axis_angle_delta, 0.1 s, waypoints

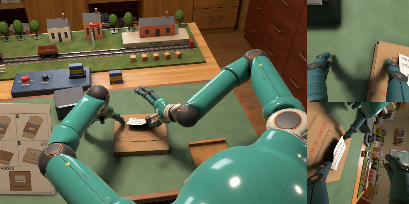R 560 -138 125, 89 1 -46, 46 1 89, 126, tips 0 -73 145, 12 72 146, -12 72 147. L 665 -9 38, 33 -19 -92, -45 -89 2, 126, tips 0 75 146, 12 -74 147, -12 -74 147. Base. Camera -163 404 920, 60 -48 -65, -63 -78 0

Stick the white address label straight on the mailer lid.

right position: 0.1 0.0 0.0; thumb: 0.0 -0.1 0.0; index: 0.0 0.0 0.0; middle: 0.0 0.0 0.0
left position: 0.1 0.1 -0.4; rotation: 0.97 -0.05 0.23 1.1; gripper: 11.7; thumb: 0.0 -0.6 0.2; index: 0.0 0.1 0.0; middle: 0.0 0.1 0.0
base: 0.0 0.0 0.0
